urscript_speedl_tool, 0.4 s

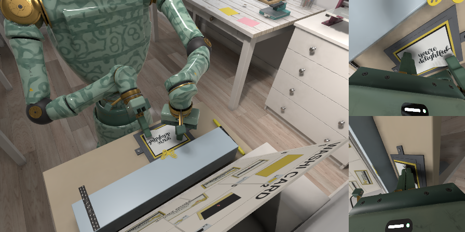R -93 592 476, 39 65 -65, -33 76 56, 0. L 17 594 467, 0 100 -1, -97 0 23, 0. Base. Camera 616, 0 73 69, 100 0 0

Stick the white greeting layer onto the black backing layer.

speedl(in_tool([0.000, 0.000, 0.000, 0.00, 0.00, 0.00]), a=5) # right
rq_move(254) # right
speedl(in_tool([0.070, 0.069, 0.008, 0.00, 0.00, 0.32]), a=5) # left
rq_move(255) # left
set_base([0.000, 0.000, 0.000])
